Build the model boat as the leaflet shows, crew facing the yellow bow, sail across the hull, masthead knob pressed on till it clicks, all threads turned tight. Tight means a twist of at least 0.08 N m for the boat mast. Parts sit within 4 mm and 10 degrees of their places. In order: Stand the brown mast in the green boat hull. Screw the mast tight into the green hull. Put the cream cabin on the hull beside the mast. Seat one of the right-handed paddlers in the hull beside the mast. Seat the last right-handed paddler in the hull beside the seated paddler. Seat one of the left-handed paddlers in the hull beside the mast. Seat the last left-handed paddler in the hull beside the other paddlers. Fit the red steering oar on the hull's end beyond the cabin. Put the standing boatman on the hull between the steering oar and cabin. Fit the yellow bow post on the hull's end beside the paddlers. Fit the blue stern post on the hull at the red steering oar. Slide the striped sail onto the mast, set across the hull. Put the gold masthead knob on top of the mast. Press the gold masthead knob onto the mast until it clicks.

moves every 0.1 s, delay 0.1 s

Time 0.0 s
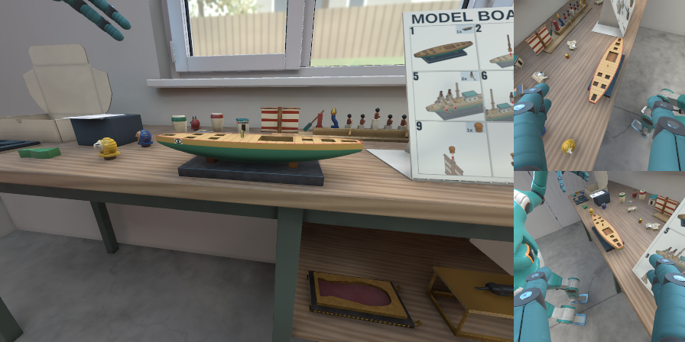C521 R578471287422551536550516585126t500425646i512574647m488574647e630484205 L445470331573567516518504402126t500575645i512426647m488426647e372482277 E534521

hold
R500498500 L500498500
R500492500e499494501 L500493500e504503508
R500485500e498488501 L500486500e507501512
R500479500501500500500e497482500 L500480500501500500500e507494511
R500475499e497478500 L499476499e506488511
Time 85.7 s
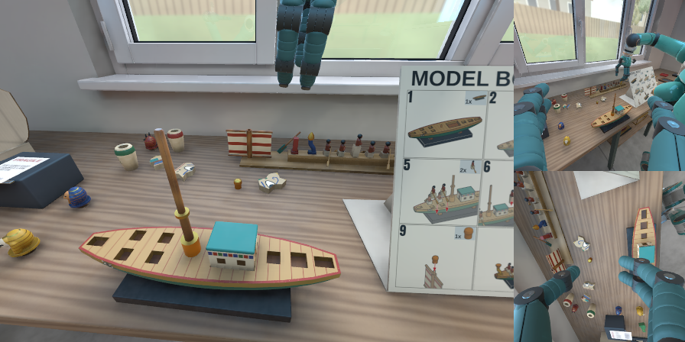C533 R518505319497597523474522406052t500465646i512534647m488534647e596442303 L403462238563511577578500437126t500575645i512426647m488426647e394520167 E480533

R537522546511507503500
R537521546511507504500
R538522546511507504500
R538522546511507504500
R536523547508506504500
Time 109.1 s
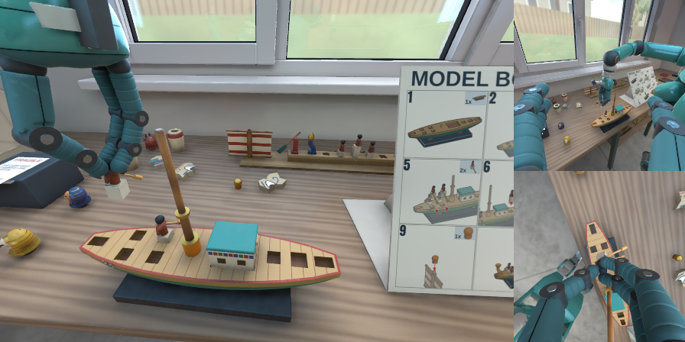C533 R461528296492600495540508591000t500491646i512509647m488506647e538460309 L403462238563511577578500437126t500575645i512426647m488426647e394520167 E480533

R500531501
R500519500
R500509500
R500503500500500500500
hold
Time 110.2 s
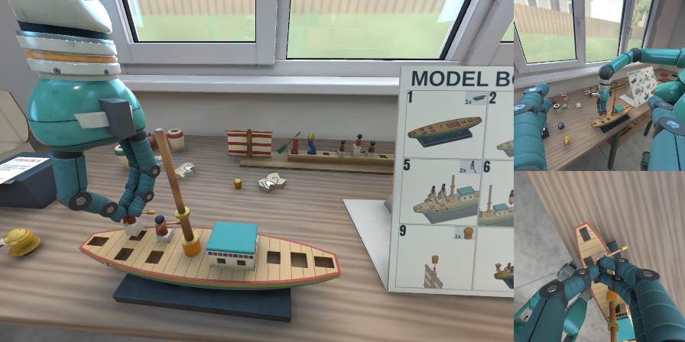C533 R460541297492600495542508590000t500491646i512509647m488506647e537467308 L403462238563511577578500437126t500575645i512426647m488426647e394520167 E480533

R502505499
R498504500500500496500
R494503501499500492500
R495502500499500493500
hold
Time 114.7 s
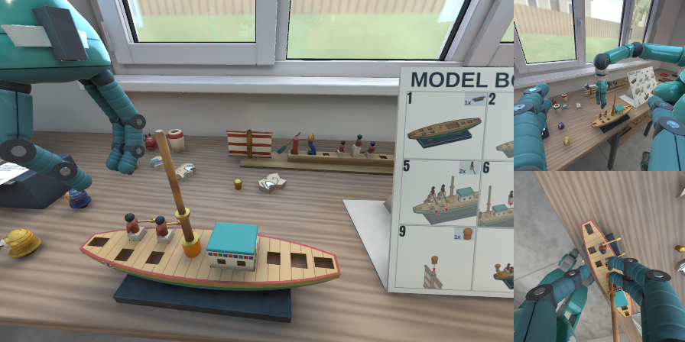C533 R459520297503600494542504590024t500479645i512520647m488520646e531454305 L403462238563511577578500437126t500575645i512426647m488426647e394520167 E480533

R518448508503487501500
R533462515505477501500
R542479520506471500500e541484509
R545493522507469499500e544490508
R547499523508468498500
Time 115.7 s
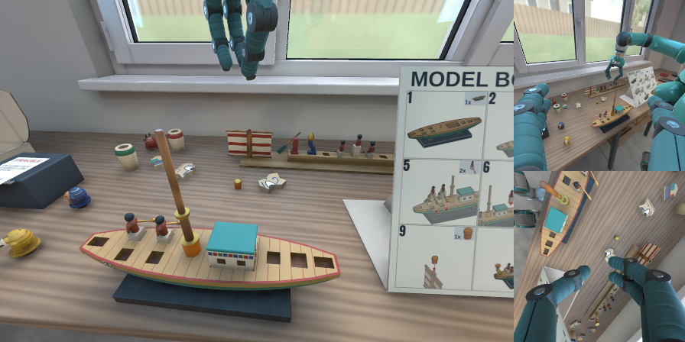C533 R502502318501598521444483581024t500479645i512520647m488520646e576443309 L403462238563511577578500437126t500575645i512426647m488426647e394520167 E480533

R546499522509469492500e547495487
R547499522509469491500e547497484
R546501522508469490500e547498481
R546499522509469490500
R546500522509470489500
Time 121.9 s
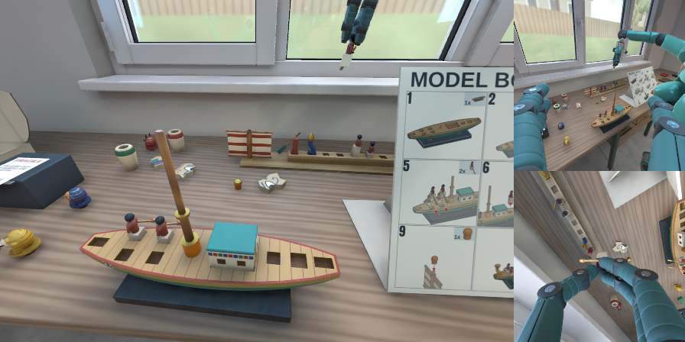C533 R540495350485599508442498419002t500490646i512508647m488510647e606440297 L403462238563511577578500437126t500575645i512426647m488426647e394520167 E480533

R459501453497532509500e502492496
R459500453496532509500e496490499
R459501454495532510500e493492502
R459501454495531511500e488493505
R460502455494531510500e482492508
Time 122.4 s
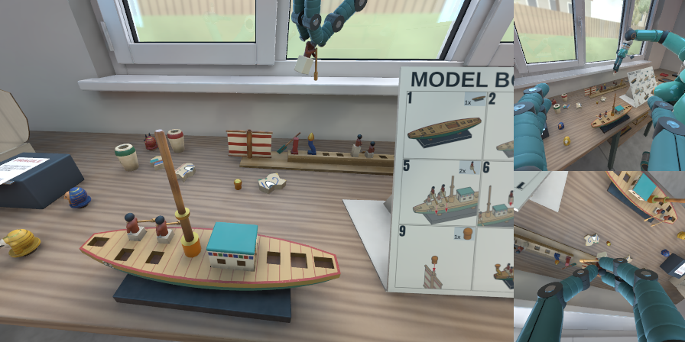C533 R517495325475596515408481466002t500490646i512508647m488510647e603435297 L403462238563511577578500437126t500575645i512426647m488426647e394520167 E480533

R460500455494531511500
R459500454493531512500
R460502454492530512500
R460501454492530512500
R459501454492530513500
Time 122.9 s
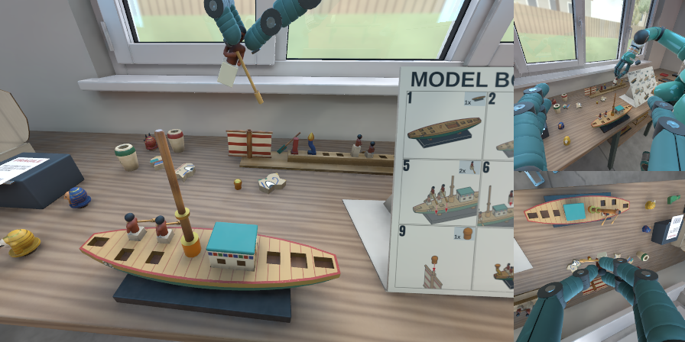C533 R495495300466592521410461522002t500490646i512508647m488510647e584431303 L403462238563511577578500437126t500575645i512426647m488426647e394520167 E480533

R461501456491528513500e446491507
R471501467493522510500
R482501479495514506500
R492499491497507504500
hold
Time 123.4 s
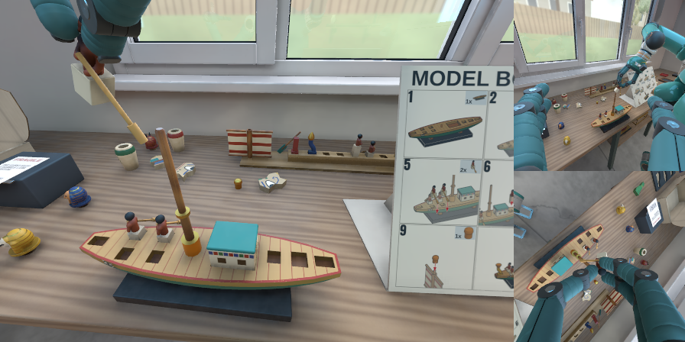C533 R479495282460588526434453558002t500490646i512508647m488510647e565427305 L403462238563511577578500437126t500575645i512426647m488426647e394520167 E480533

hold
hold
R498503501496505499500
R496506502492511498500
R494510504488518497500
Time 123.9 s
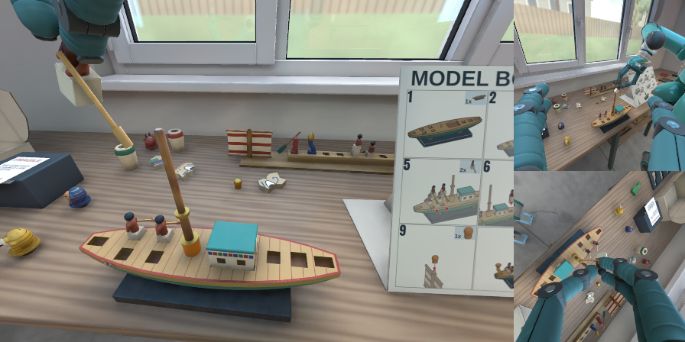C533 R478496282461589524438455564002t500490646i512508647m488510647e563428306 L403462238563511577578500437126t500575645i512426647m488426647e394520167 E480533

R492512505486524497500
R491513505485527496500
R491513504486527495500
R491513504487528494500e479505499
R491513505488528494500
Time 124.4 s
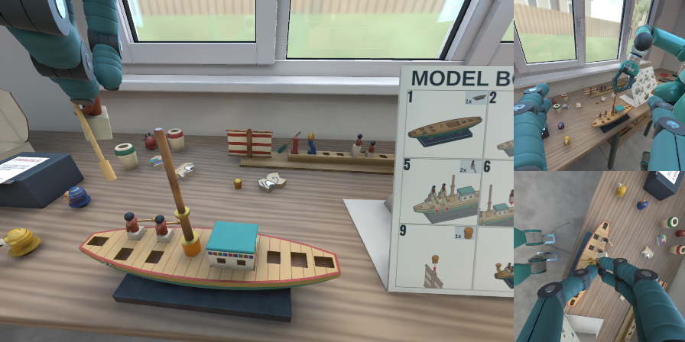C533 R474503284478596515473480594002t500490646i512508647m488510647e553433307 L403462238563511577578500437126t500575645i512426647m488426647e394520167 E480533

R491513505490528494500
R492519505491528493500
R492528504493524493500
R494539503494519495500
R497544502497512497500e486523503
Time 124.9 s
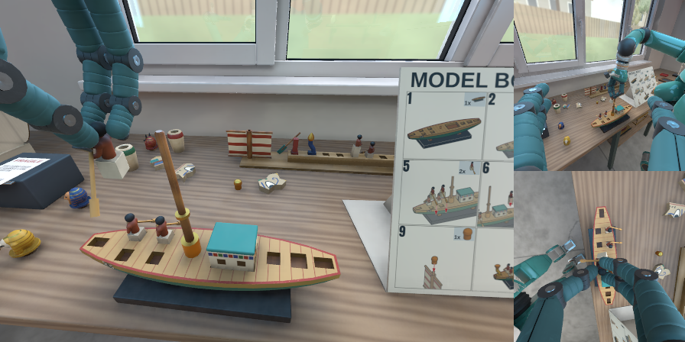C533 R470515287495600504521497598002t500490646i512508647m488510647e542442307 L403462238563511577578500437126t500575645i512426647m488426647e394520167 E480533

R499543501499505498500e489521502
R499541501e492522502
R499538500
R500530500500500501500
R500518500
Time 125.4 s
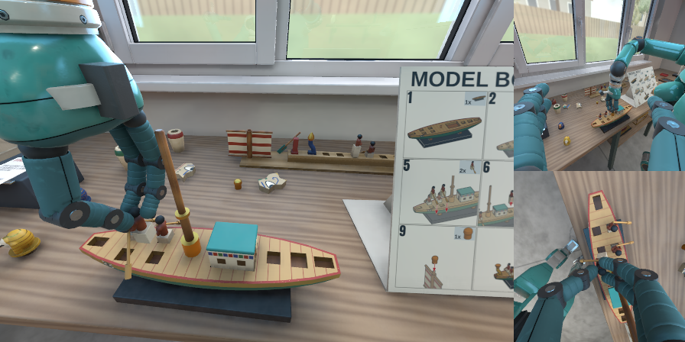C533 R470537287498600502529498596002t500490646i512508647m488510647e537453308 L403462238563511577578500437126t500575645i512426647m488426647e394520167 E480533

R500508500
hold
R500500500
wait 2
R498502500
R497504500
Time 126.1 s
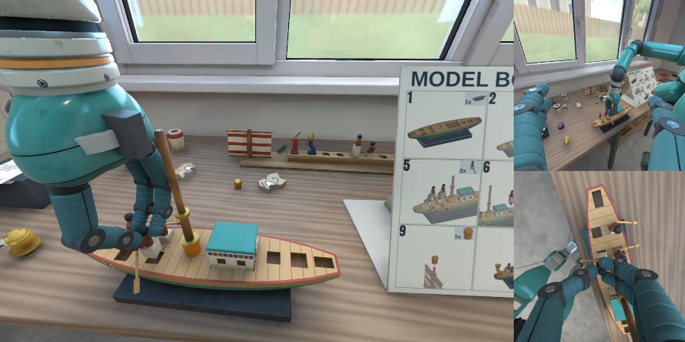C533 R470540287497600503529498596002t500490646i512508647m488510647e537455308 L403462238563511577578500437126t500575645i512426647m488426647e394520167 E480533

R499505500
R501504500
R502505499
R502505499
R500505501499501497500
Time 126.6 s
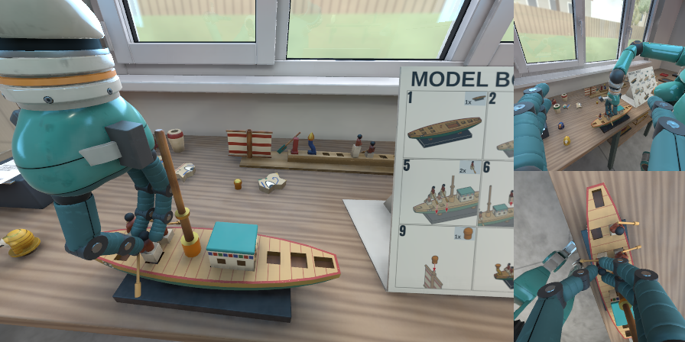C533 R470543287498600503529498596002t500490646i512508647m488510647e536456308 L403462238563511577578500437126t500575645i512426647m488426647e394520167 E480533

R497504503499501495500
R497502502500500496500
hold
hold
hold
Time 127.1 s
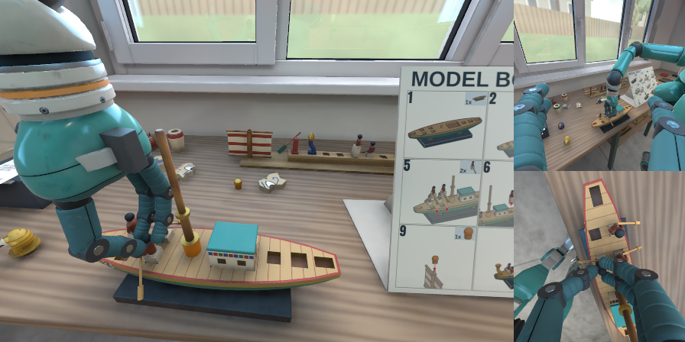C533 R469544288503600502529497596002t500490646i512508647m488510647e533457307 L403462238563511577578500437126t500575645i512426647m488426647e394520167 E480533

R500501500500500499500
R499503501
R499503501499500499500
R500503501499500499500
R500502500500500499500
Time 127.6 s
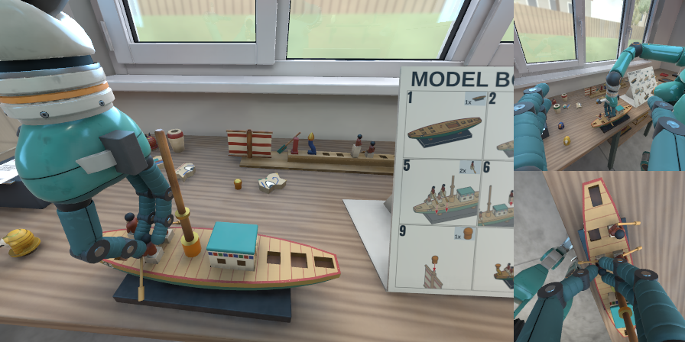C533 R469545288504600501529498596001t500490645i512508646m488510646e533458306 L403462238563511577578500437126t500575645i512426647m488426647e394520167 E480533

hold
hold
hold
Ri500499500
Rt500498500i500502500m500501500
Rt500495500i500506500m500504500
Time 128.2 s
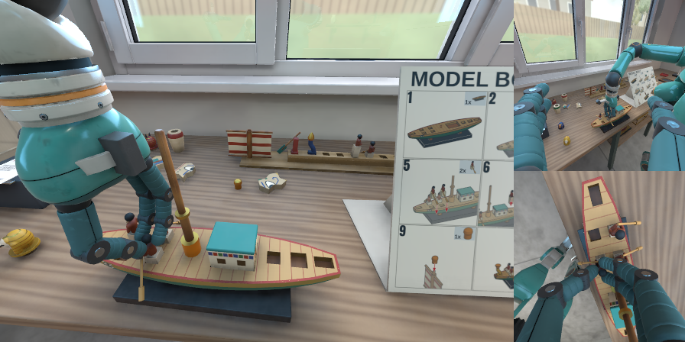C533 R469545288505600502529497596001t500490645i512508646m488510646e532458306 L403462238563511577578500437126t500575645i512426647m488426647e394520167 E480533

Rt500495500i500507500m500504500
Rt500496500m500504500
hold
Rm500501500
hold
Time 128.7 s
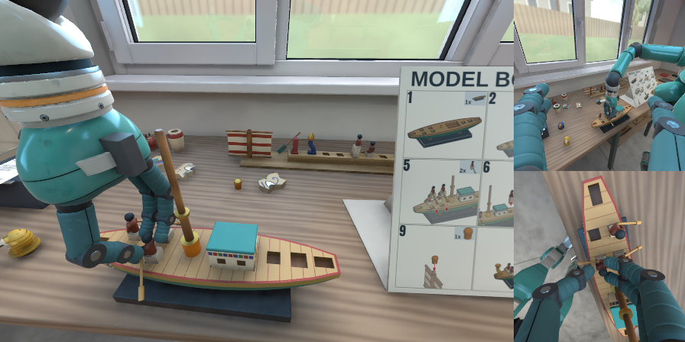C533 R469546288505600502529497596012t500485645i512514646m488514646e532458306 L403462238563511577578500437126t500575645i512426647m488426647e394520167 E480533

R500493500
R500479500
R500462500e505474499
R500447500e507465498
R500437500e508463497
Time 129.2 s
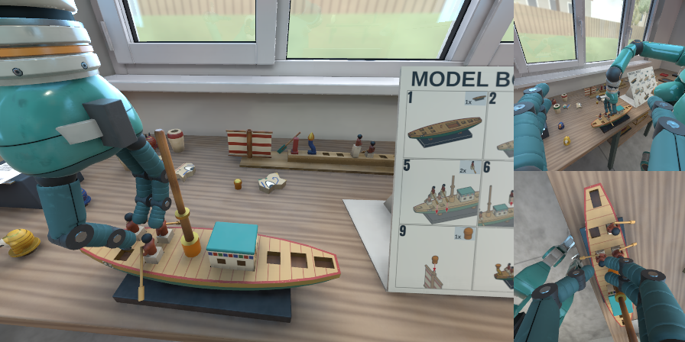C533 R469534288505600502529497596013t500485645i512515646m488514646e534449306 L403462238563511577578500437126t500575645i512426647m488426647e394520167 E480533

R500435500e509465495
R501435500e509466493
R503435501500498499500e510466492
R514446507501491499500
R530459516504481499500
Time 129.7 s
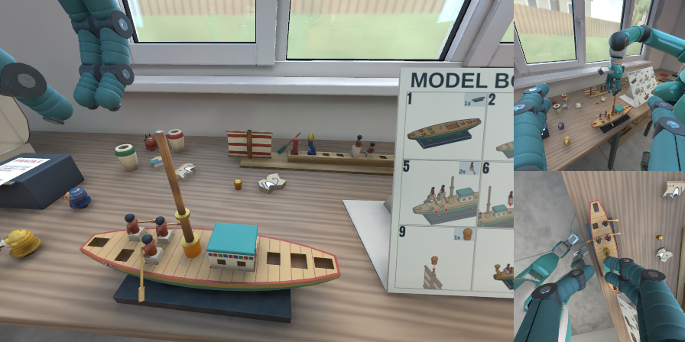C533 R470499289505600502526497596013t500485645i512515646m488514646e541431303 L403462238563511577578500437126t500575645i512426647m488426647e394520167 E480533

R544476523506473498500
R551493527506469497500
R553504528506467496500
R553507528507467495500e553504501
R552507527507467493500e553504497
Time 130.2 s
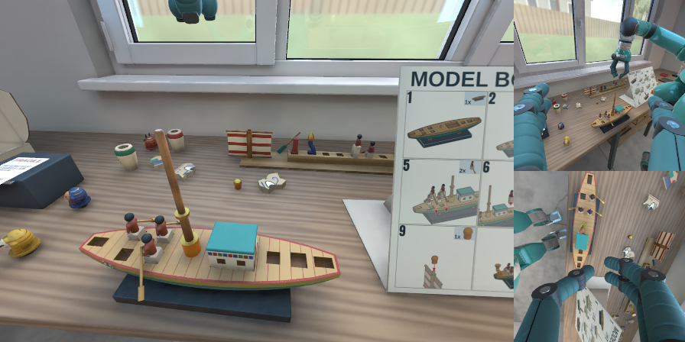C533 R495491302504599515473486595013t500485645i512515646m488514646e569430306 L403462238563511577578500437126t500575645i512426647m488426647e394520167 E480533

R552506527506468492500e553506493
R553506528506468492500e554507488
R553507528507468491500
R553507528507468489500
R553506528507468488500
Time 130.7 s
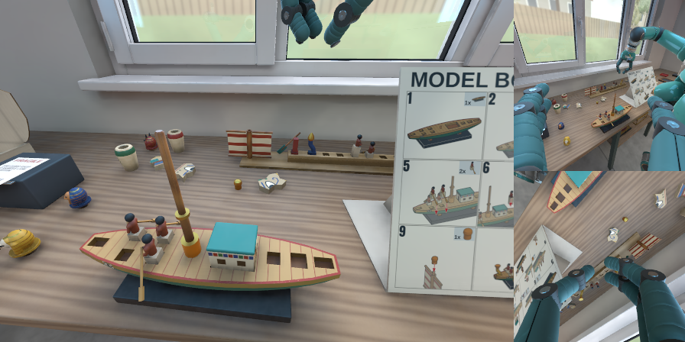C533 R524495317505595530422485560013t500485645i512515646m488514646e598434299 L403462238563511577578500437126t500575645i512426647m488426647e394520167 E480533

R552506528506468488500
R553506528506468487500
R553506527507469486500
R553506527507470485500
R551507528506470484500
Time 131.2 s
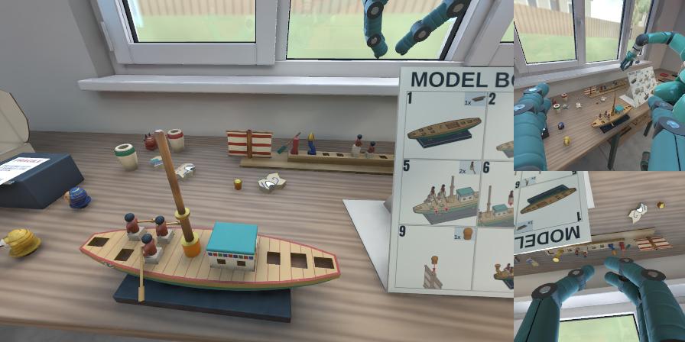C533 R553498333505590544400503505013t500485645i512515646m488514646e622438281 L403462238563511577578500437126t500575645i512426647m488426647e394520167 E480533

R550509529505470484500
R543514529502470484500
R533521529497470485500
R520527529491470487500
R510533528487471489500e487506523
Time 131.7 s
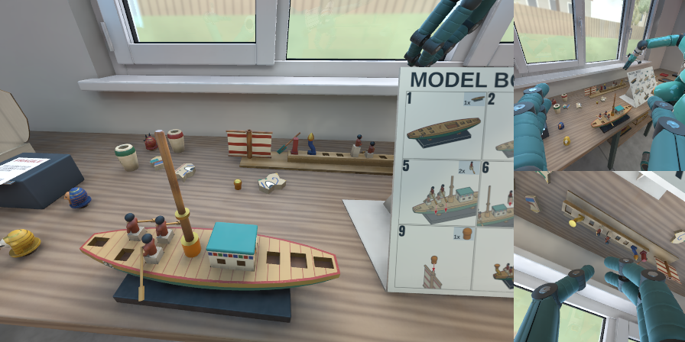C533 R576506349503588547417528452013t500485645i512515646m488514646e629441274 L403462238563511577578500437126t500575645i512426647m488426647e394520167 E480533

R504537527485471492500e481508530
R502537527484470494500
R502540527484469495500
R503535529486470498500
R503539526487472499500
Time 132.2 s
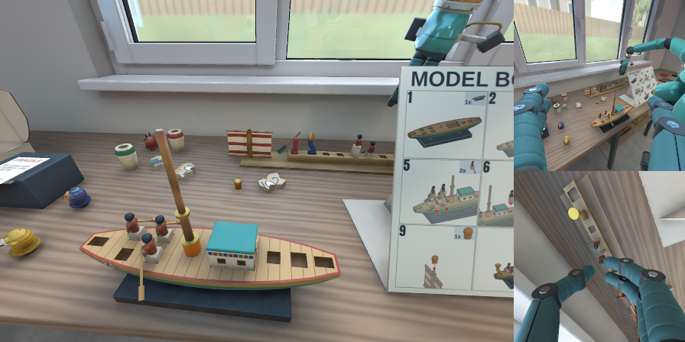C533 R578526363495598518460515409013t500485645i512515646m488514646e615450292 L403462238563511577578500437126t500575645i512426647m488426647e394520167 E480533

R502543522489475500500
R501538515493482501500
R502526507497492500500
R502513502
hold
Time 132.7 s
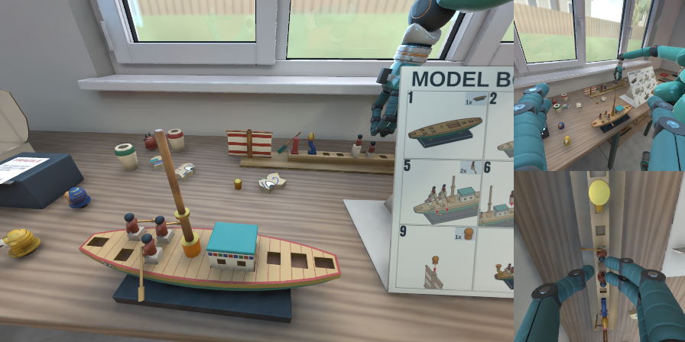C533 R579545370491600500491499400013t500485645i512515646m488514646e603463302 L403462238563511577578500437126t500575645i512426647m488426647e394520167 E480533

hold
hold
R500507500t500497500i500502500m500503500e498500501
R500514499
R500515500500500499500t500498500i500502500
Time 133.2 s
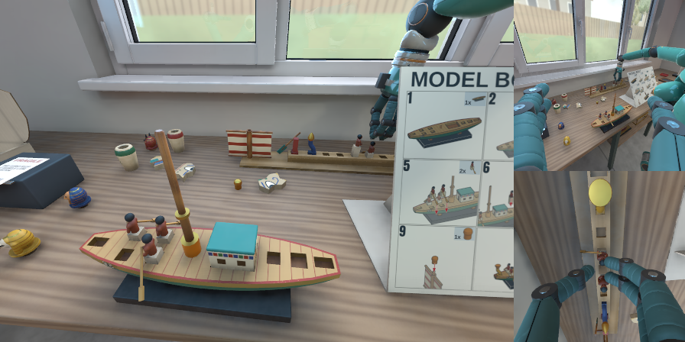C533 R579548370492600501491500400015t500483645i512515646m488515646e602464303 L403462238563511577578500437126t500575645i512426647m488426647e394520167 E480533

R500512500m500501500
R500507500
hold
R500500500
hold
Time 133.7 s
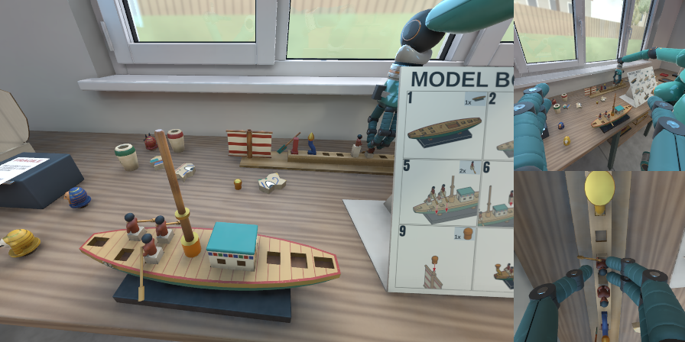C533 R579552370492600501491500400018t500482646i512517646m488517647e601466303 L403462238563511577578500437126t500575645i512426647m488426647e394520167 E480533

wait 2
Rt500505500i500495500m500495500
hold
Rt500505500m500495500
Rt500505500i500495500m500495500
Rt500505500i500495500m500495500
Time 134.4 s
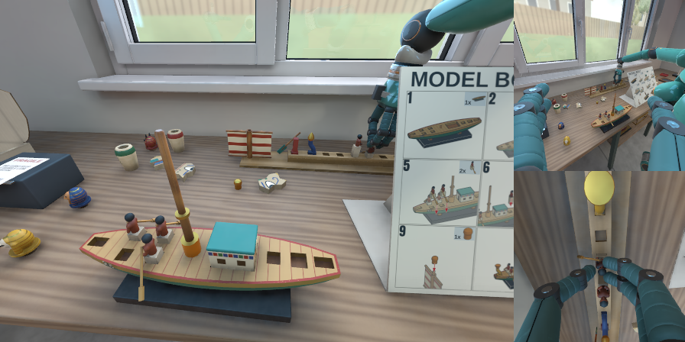C533 R579552370492600501491500400007t500488646i512512647m488512647e601466303 L403462238563511577578500437126t500575645i512426647m488426647e394520167 E480533

Rt500505500i500495500m500495500
Rt500503500i500495500m500495500
Rt500502499i500499499m500499499
Ri500498499m500499499
Ri500499499
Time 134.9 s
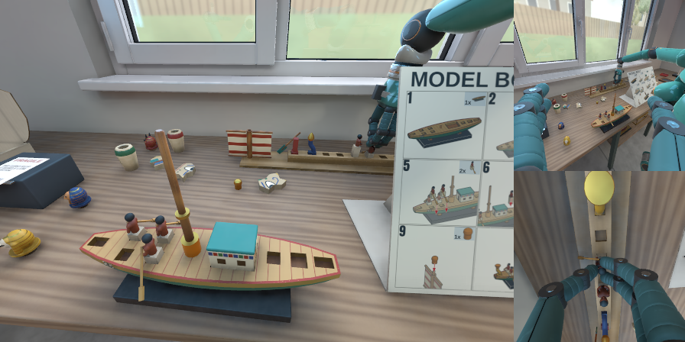C533 R579552370492600501491500400002t500490646i512509647m488509647e601466303 L403462238563511577578500437126t500575645i512426647m488426647e394520167 E480533

hold
hold
R500499500
R500497500
R500492500
R499484500
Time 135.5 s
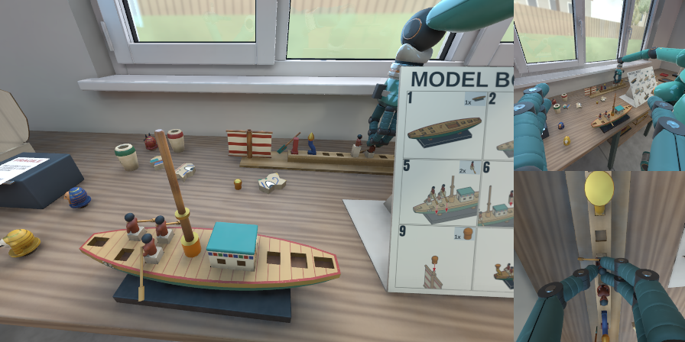C533 R579550370492600501491500400002t500490646i512509647m488509647e602465303 L403462238563511577578500437126t500575645i512426647m488426647e394520167 E480533

R499469500
R501452500
R500441499e508469493
R499438498500501500500e506469493
R492442492500505501500e508473490
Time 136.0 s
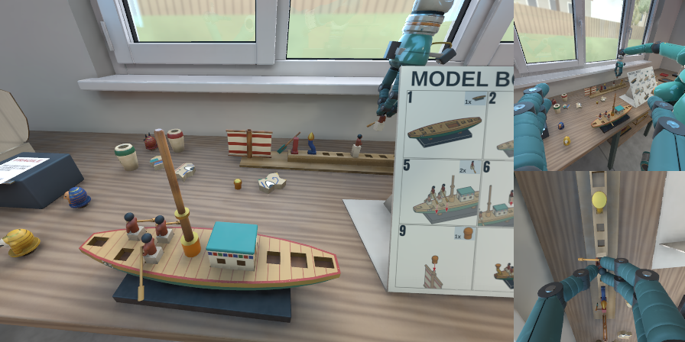C533 R579524370492600501490500400002t500490646i512509647m488509647e606452300 L403462238563511577578500437126t500575645i512426647m488426647e394520167 E480533

R481448482500512503500e512474486
R471463471499519504500
R462479463499525505500
R457489459499528506500
R455492457499529507500
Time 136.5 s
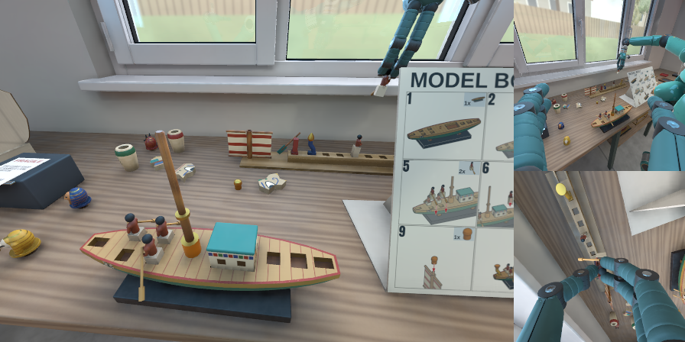C533 R562507354486599506454499411002t500490646i512509647m488509647e614442291 L403462238563511577578500437126t500575645i512426647m488426647e394520167 E480533

R456494456498528508500
R456494456497528508500e503489493
R455494457496529508500e499489497
R455494457496529509500
R456494457495528509500
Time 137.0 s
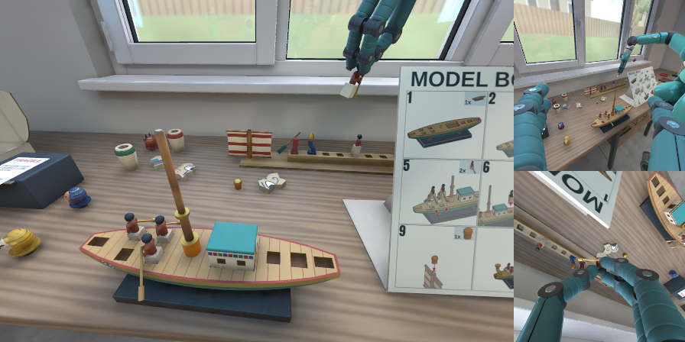C533 R537503331477597512416487447002t500490646i512509647m488509647e616437288 L403462238563511577578500437126t500575645i512426647m488426647e394520167 E480533

R455493457495528510500
R455494457494528510500
R455494457494528510500
R456494456493528510500e471489516
R456494457493527511500e465488517
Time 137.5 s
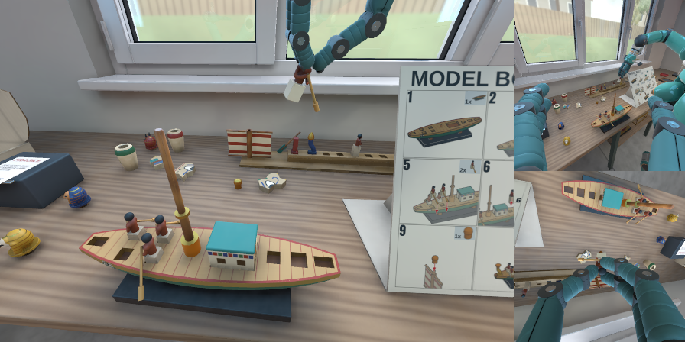C533 R512499307468593518405468497002t500490646i512509647m488509647e605433295 L403462238563511577578500437126t500575645i512426647m488426647e394520167 E480533

R456494457493527511500e458487518
R456494457492527511500e450488518
R456494457491527512500e444488515
R455494457491527513500
R463495464492522511500
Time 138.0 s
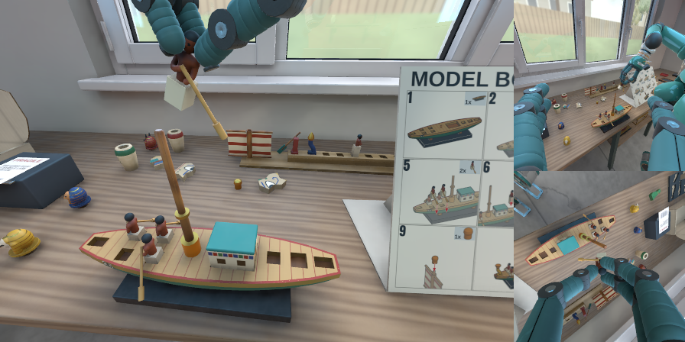C533 R488496284459588524425453546002t500490646i512509647m488509647e575426303 L403462238563511577578500437126t500575645i512426647m488426647e394520167 E480533

R474496475494515508500
R486498486496509504500
R495500495498504502500
hold
hold
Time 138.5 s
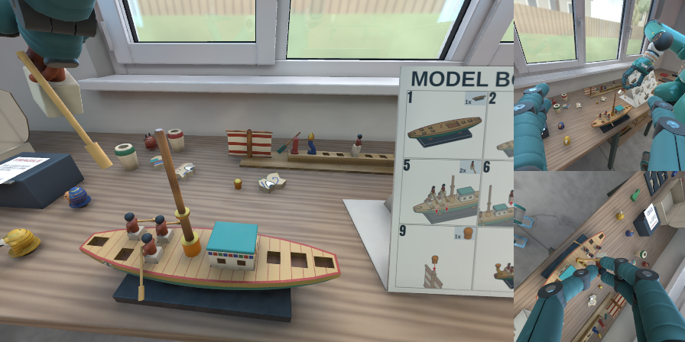C533 R480495276456586525437450559002t500490646i512509647m488509647e564425304 L403462238563511577578500437126t500575645i512426647m488426647e394520167 E480533

hold
R496507502496505499500
R492515505492510498500
R486523509487516497500
R483529511484522497500e478520507
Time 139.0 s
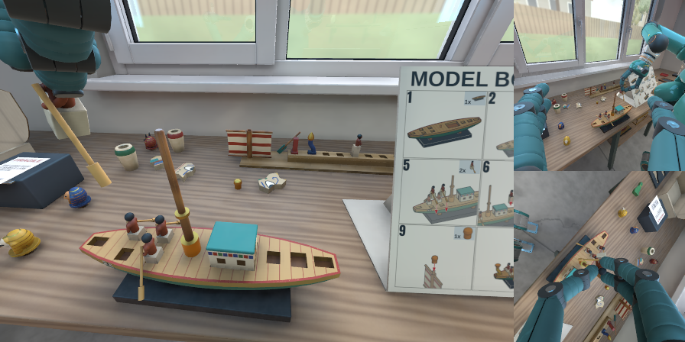C533 R477501278462590521445460573002t500490646i512509647m488509647e559429306 L403462238563511577578500437126t500575645i512426647m488426647e394520167 E480533

R481533512484525496500e475522506
R481533512484525495500e475524505
R481533512485525494500
R481534512486525493500
R481533511488525493500
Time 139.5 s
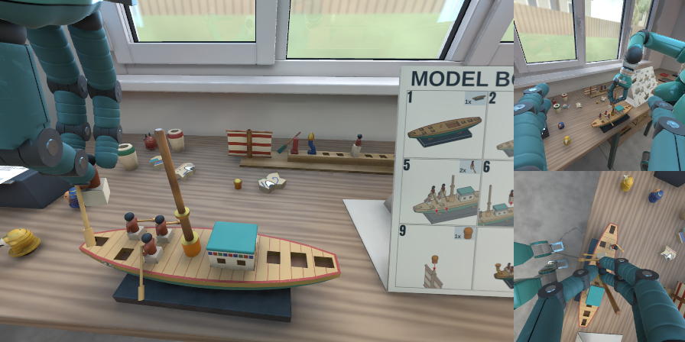C533 R467520285479598508484489598002t500490646i512509647m488509647e545443308 L403462238563511577578500437126t500575645i512426647m488426647e394520167 E480533

R482533511489525493500
R485536509491521493500
R488537507494516495500
R494529504497509497500
R498517502e495508498
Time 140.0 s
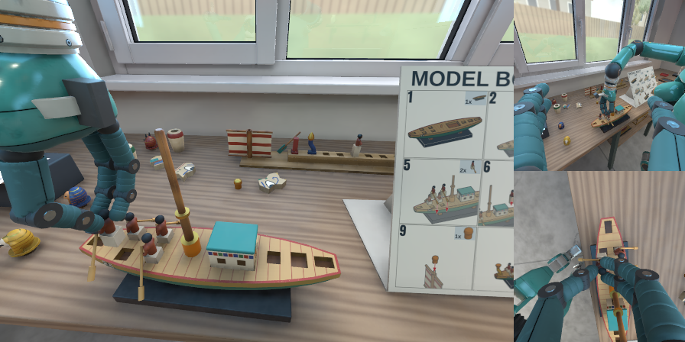C533 R460538288492600498518504598002t500490646i512509647m488509647e534457307 L403462238563511577578500437126t500575645i512426647m488426647e394520167 E480533

R500508501
R500502500500500501500
hold
hold
R498501501
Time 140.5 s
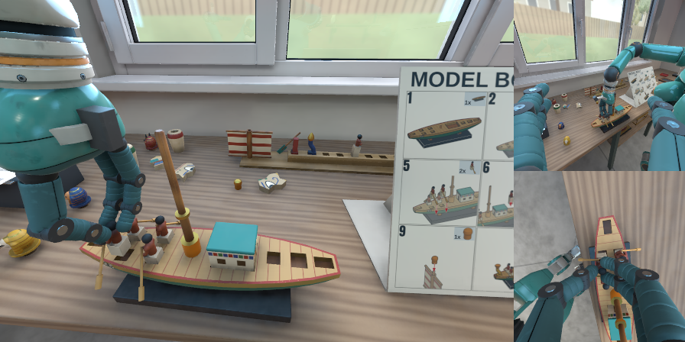C533 R460540289491600498519504598002t500490646i512509647m488509647e534458307 L403462238563511577578500437126t500575645i512426647m488426647e394520167 E480533

R497503502500501501500
R499505501
R502505500
R502505499
R501505499500500499500
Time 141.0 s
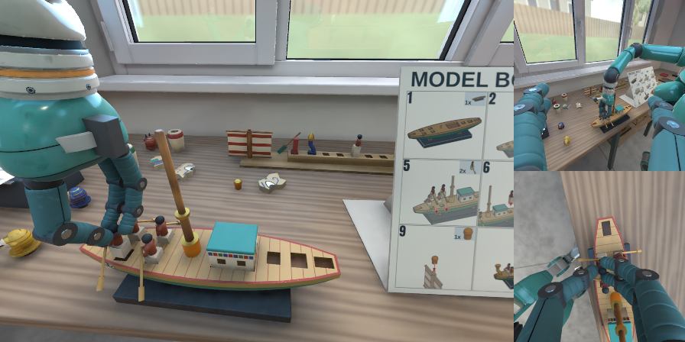C533 R460542289490600498519504598002t500490646i512509647m488509647e534459307 L403462238563511577578500437126t500575645i512426647m488426647e394520167 E480533

R498504500500500495500
R495503501499500492500
R496502500499500494500
hold
R500500500
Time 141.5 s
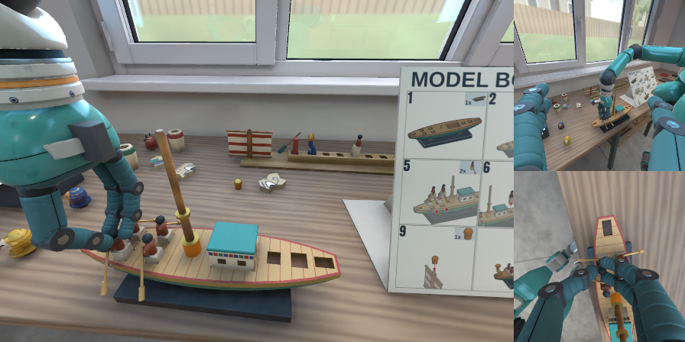C533 R459544289499600497520503598002t500490646i512509647m488509647e529461305 L403462238563511577578500437126t500575645i512426647m488426647e394520167 E480533

hold
hold
R499501500500500499500
R499502500500500498500
R499503500500500497500
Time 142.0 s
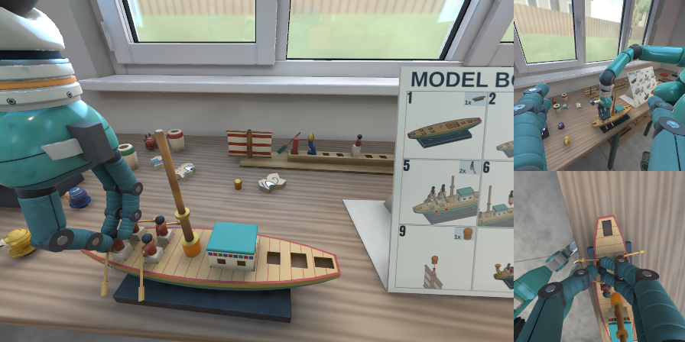C533 R459544289500600497520503598002t500490646i512509647m488509647e528461304 L403462238563511577578500437126t500575645i512426647m488426647e394520167 E480533

R499503500
R499502500500500499500
hold
hold
R500500500t500501500m500499500
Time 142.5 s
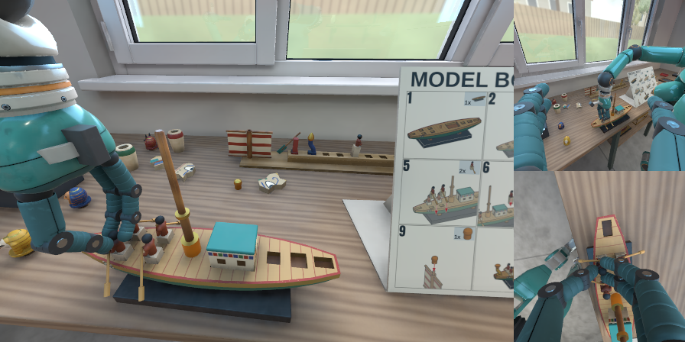C533 R459545289502600497520502598002t500490646i512509647m488509647e526462303 L403462238563511577578500437126t500575645i512426647m488426647e394520167 E480533

Rt500499500i500500501m500500501
Rt500498500i500502500m500502500
Rt500497500i500503500m500503500
Rt500496500i500504500m500505500
Rt500496500i500504500m500504500
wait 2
